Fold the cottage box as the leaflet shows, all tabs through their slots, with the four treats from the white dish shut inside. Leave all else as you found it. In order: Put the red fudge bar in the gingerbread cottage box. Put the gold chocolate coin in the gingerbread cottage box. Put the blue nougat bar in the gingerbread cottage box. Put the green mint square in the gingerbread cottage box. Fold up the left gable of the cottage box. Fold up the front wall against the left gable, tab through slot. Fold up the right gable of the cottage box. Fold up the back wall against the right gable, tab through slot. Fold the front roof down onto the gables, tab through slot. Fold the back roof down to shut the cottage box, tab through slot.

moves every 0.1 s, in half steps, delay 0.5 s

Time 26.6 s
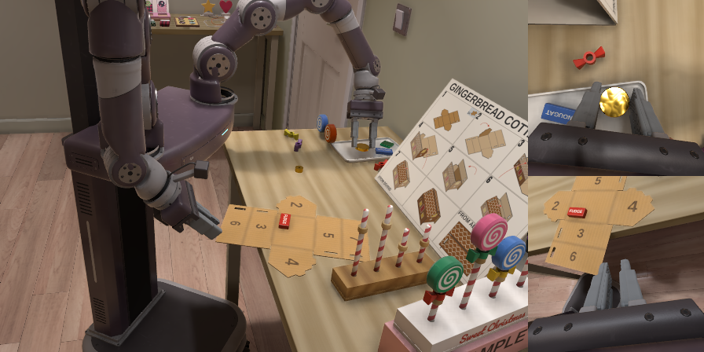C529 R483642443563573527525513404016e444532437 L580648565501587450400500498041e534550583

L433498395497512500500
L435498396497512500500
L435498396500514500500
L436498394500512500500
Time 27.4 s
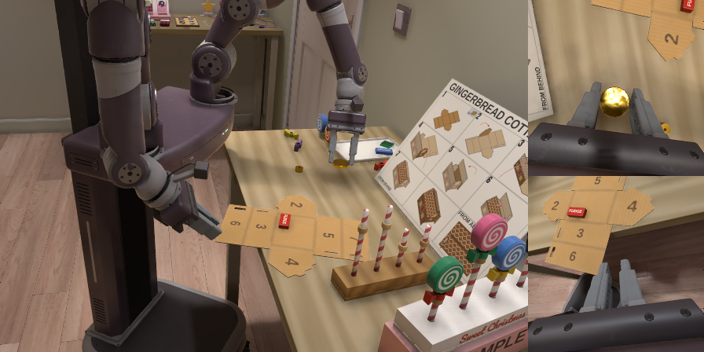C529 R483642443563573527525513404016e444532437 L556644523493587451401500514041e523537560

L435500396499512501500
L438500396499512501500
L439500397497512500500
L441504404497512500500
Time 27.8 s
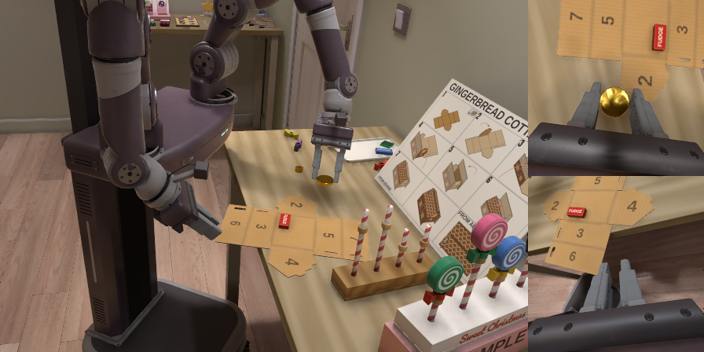C529 R483642443563573527525513404016e444532437 L543644500489587452403500523041e517536546

L449512416497510500500
L464530441497508500500
L480546469
L492546488
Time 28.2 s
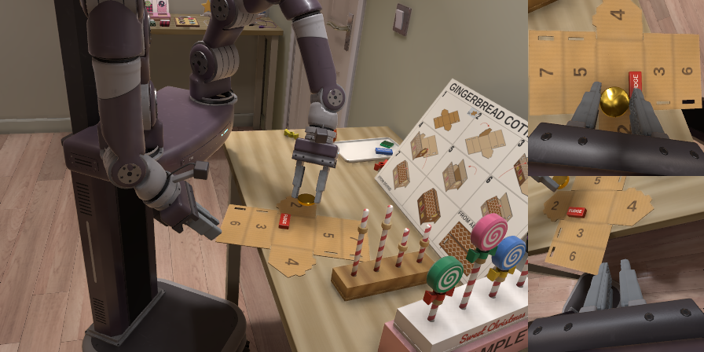C529 R483642443563573527525513404016e444532437 L529645477484587454405499532041e511537532

Re499500501 L497534497e513524479
L499520501
L500510503500502500508
hold
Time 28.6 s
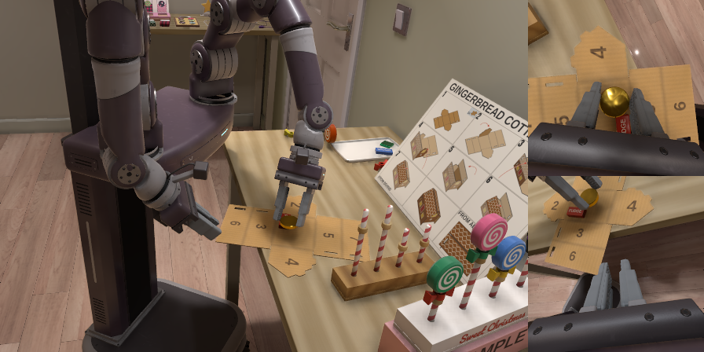C529 R483642443563573527525513404016e444532437 L520650461481587454408500539041e507542521

hold
hold
hold
hold
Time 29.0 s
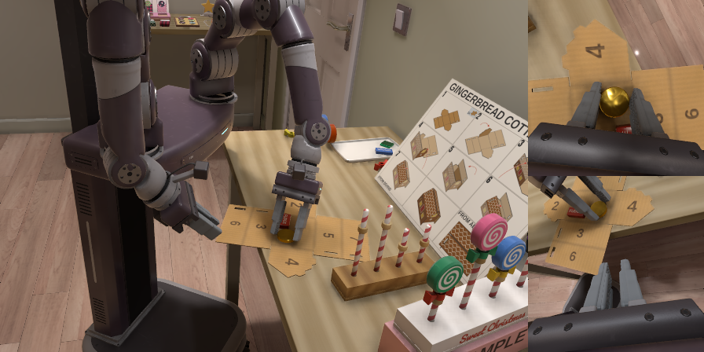C529 R483642443563573527525514404016e444532437 L519656460480587454408500539041e509547516

hold
hold
hold
L500498503
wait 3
L499478501
L502460507499496499500
L516454525500486500500
L534456546500476500497
L554472572500464500500
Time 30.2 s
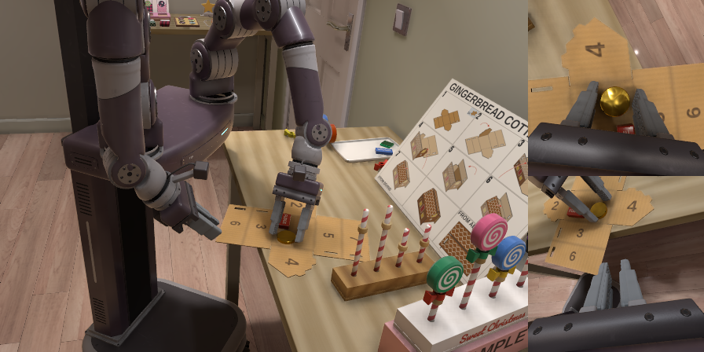C529 R483642443563573527525514404016e444532437 L519657460480587454408499539049e509548516

L567488593500456500497
L574496601500452500500
L575498605500450500500
L577500606501450499500
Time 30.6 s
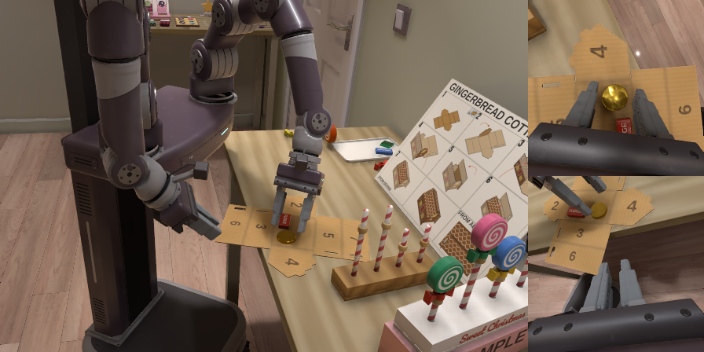C529 R483642443563573527525514404016e444532437 L521650462482587453406500535049e508542520

L575500608501452499497
L578498608501452499500
L578498608500450497500
L578500608500450497500
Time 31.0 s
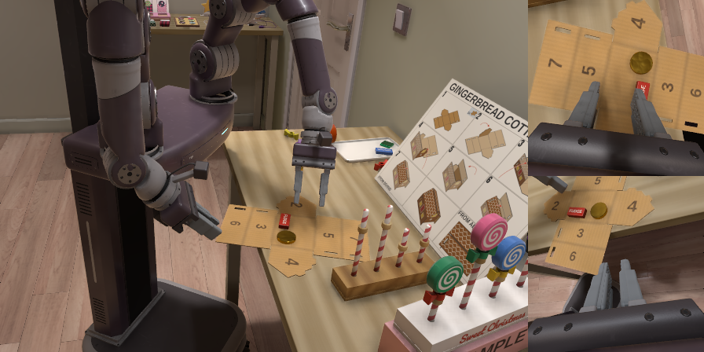C529 R483642443563573527525514404016e444532437 L535646480497586449400500505045e510537533

L578498608500450497496
L580498609498450496500
L578498610498448496500
L578496610500448494500
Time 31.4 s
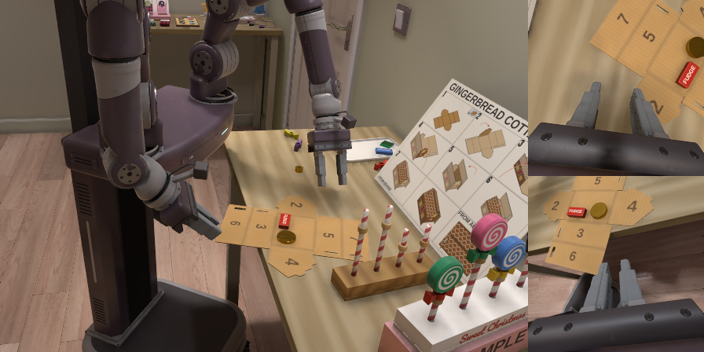C529 R483642443563573527525514404016e444532437 L552646503516586451405500469042e513535546

L578496610498450493497
L577498612498450493500
L577496612498450493500
L576498611498450493500
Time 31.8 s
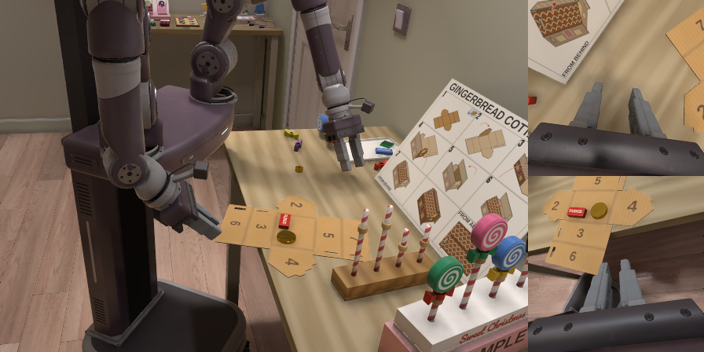C529 R483642443563573527525514404016e444532437 L568646527534585459423500436038e516536557

L572502605498452493500
L557516586500458494500
L540528563501468496497
L522520536501482496500
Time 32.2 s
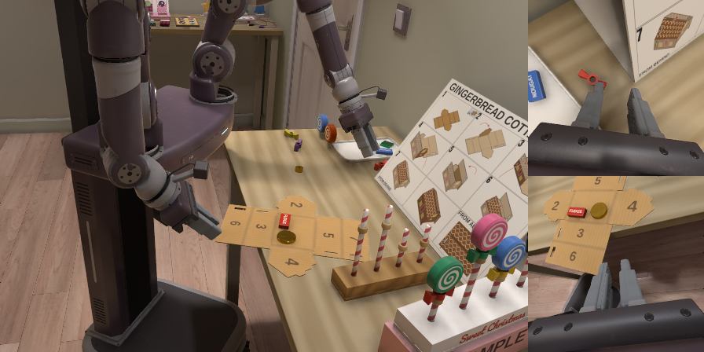C529 R483642443563573527525513404016e444532437 L585645551550582473452500413035e519539567

hold
hold
hold
hold
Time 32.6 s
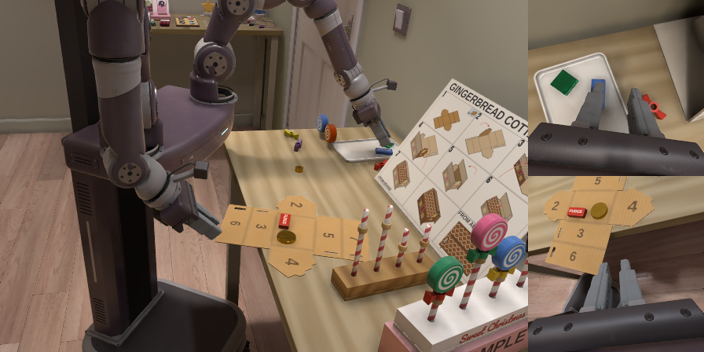C529 R483642443563573527525513404016e444532437 L599647573559580490483499401035e524546573

hold
hold
hold
L499498499
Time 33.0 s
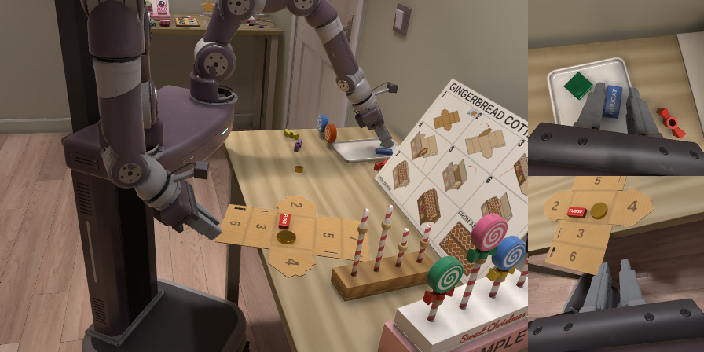C529 R483642443563573527525513404016e444532437 L602650577561579495491500400032e524550574

hold
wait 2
Re499500501 L497514503e509508502
L497528503
L497528503
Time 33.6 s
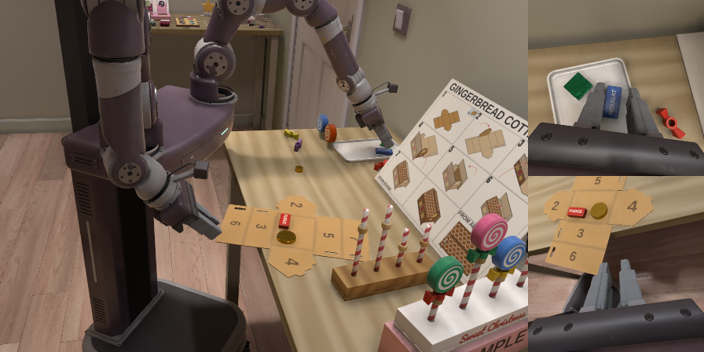C529 R483642443563573527525513404016e444532437 L602650577561579495491500400032e524550574

L497522500
L497510500
hold
L499498501
L499498501500498500497
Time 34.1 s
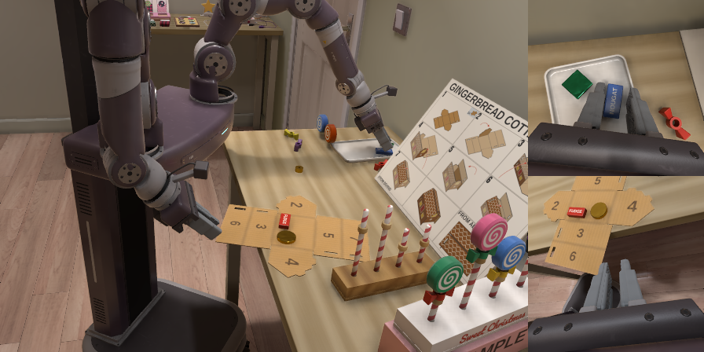C529 R483642443563573527525513404016e444532437 L602653577561579495491500400032e525552574

L499498501500498500496
hold
L499498499500500500497
hold
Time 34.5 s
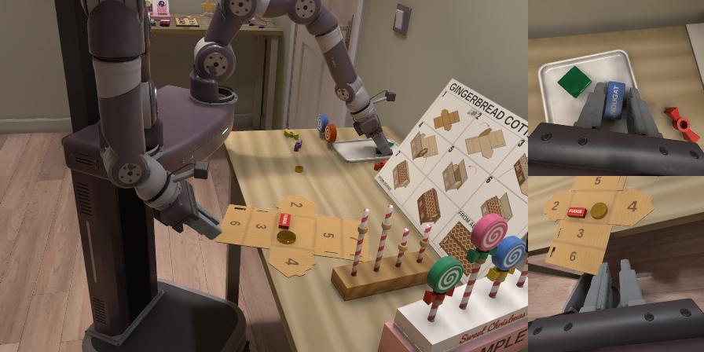C529 R483642443563573527525513404016e444532437 L602656577561579495491500400032e526555574

L499498501500500500497
L499498501
hold
hold
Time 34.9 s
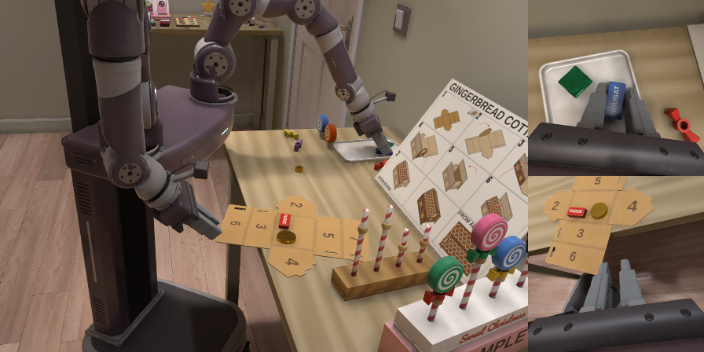C529 R483642443563573527525513404016e444532437 L602656577561579495492500400025e525555574

hold
L499480501
L497460497500502500500
L488446487499510501500
L474444472499518504500
L450462445499528507500
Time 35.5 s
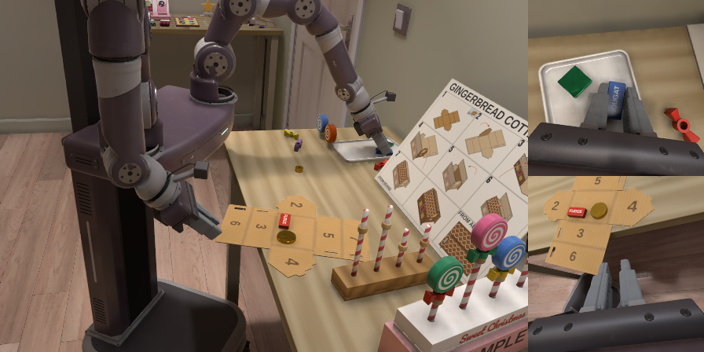C529 R483642443563573527525513404016e444532437 L602656577561579495492500400024e525555574

L429482420499536510500
L418494405499542510500
L414500399499544510500
L415502397498546509500
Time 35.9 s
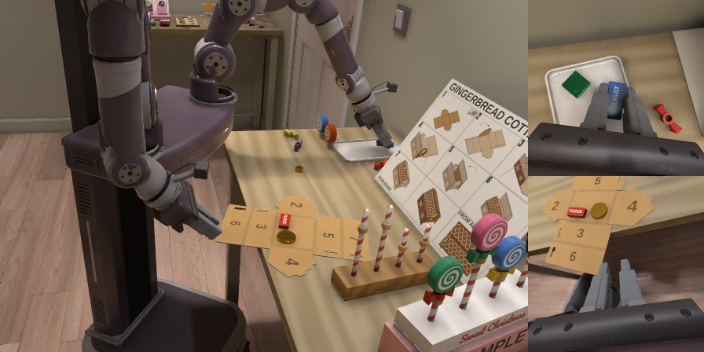C529 R483642443563573527525513404016e444532437 L600647575560579492487500401024e524548574

L419502393496546507500
L423500391496546504500
L426500391496546502500
L429500388496546502500
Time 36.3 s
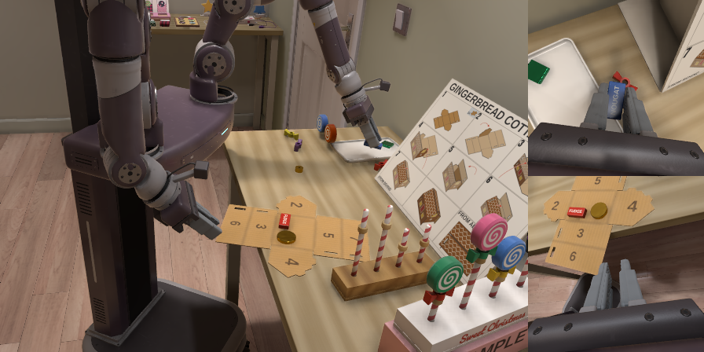C529 R483642443563573527525513404016e444532437 L586644557551583477461499408024e520538570

L430500386494546500500
L433500386494546497500
L436498386494546497500
L436498386494546497500
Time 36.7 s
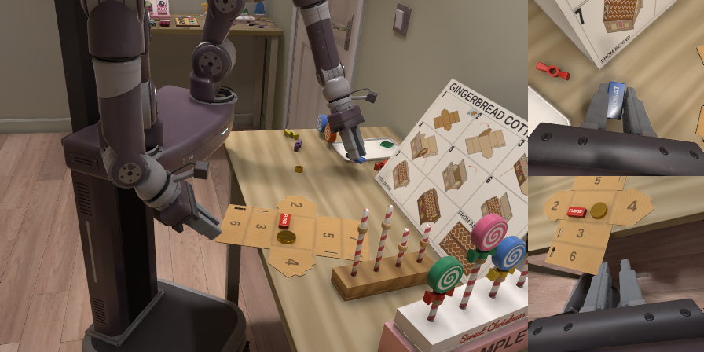C529 R483642443563573527525513404016e444532437 L569644534538584462433496426024e516535562

L438498386493546496500
L437500387494546495500
L439500389494546495500
L440502396494544497500
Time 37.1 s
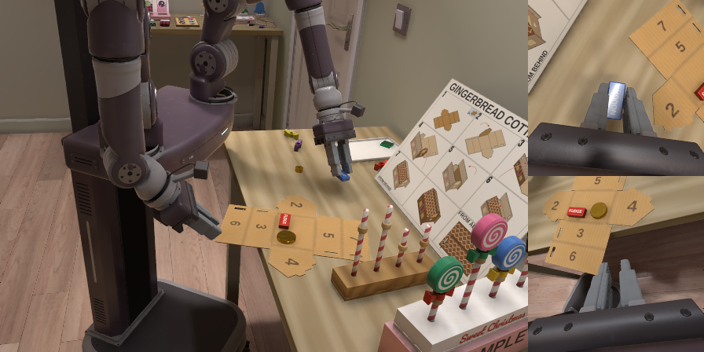C529 R483642443563573527525513404016e444532437 L555644509524583449413496452024e512535552

L445512408494540497500
L461530436494530497500
L477546463496520499500
L489546485497510500500
